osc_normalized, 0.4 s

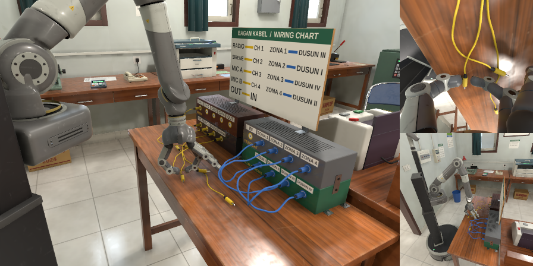R 385 -230 18, -9 -13 -99, 53 -84 6, 16, tips 0 -21 158, 30 125 157, 0 18 160, -30 125 157. Base. Camera -349 -600 494, 86 36 -37, 39 -92 0

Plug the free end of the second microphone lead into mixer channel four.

[0.000, 0.001, -0.077, 0.000, 0.000, 0.000, 0.79, 0.000, 0.000, 0.000, 0.000, 0.000, 0.000, 0.000, 0.000, 0.000, 0.000, 0.000, 0.000, 0.000, 0.000, 0.000]
